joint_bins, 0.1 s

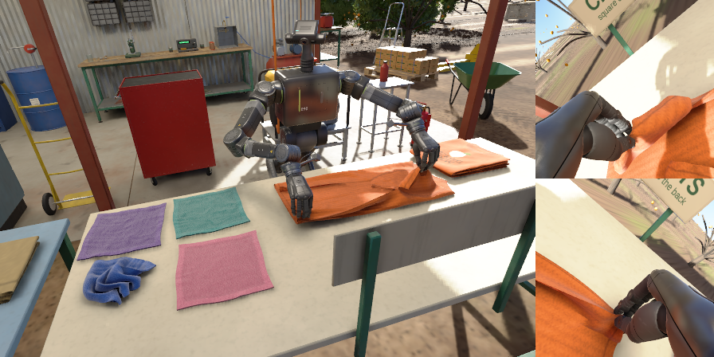R joints 63 39 -54 79 39 -60 35, 668 -269 855, 14 0 -99, 99 0 14, 0, tips 15 39 124, 22 51 126, 5 49 126, -13 47 122, -27 48 109. L joints 67 39 -54 92 39 -74 42, 633 221 921, 14 0 -99, -99 0 -14, 0, tips 15 -39 125, 22 -52 126, 4 -48 126, -13 -47 122, -28 -49 109. Torso joints 250. Base. Camera 1537 -615 1516, -85 21 -48, 28 96 -6

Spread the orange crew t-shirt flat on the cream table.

123 133 130 138 123 130 134 0 128 128 128 128 128 128 128 128 128 128 128 128 128 128 128 123 133 129 139 123 128 134 0 128 128 128 128 128 128 128 128 128 128 128 128 128 128 128 128 128 128 128
